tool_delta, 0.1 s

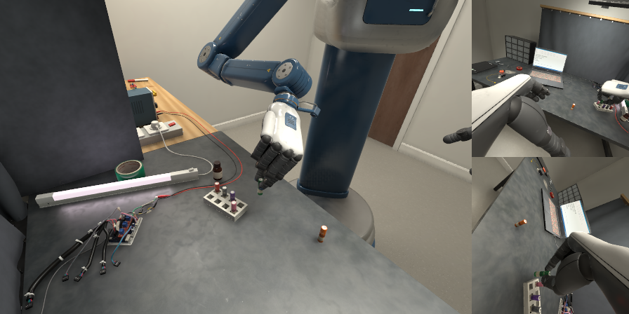R 72 399 487, -47 87 -14, 16 -7 -99, 2, tips 21 47 177, 24 77 179, 9 64 90, -14 60 80, -31 59 72. L 512 289 450, -70 68 22, 35 5 94, 136, tips 21 15 175, 30 -148 177, 6 -149 178, -18 -150 173, -40 -147 146. Camera 515, 0 56 83, 100 -1 0

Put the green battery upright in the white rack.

R467491527505499507498t501509497i501490497m500500500r500502500l501499500 L500500500500500500500
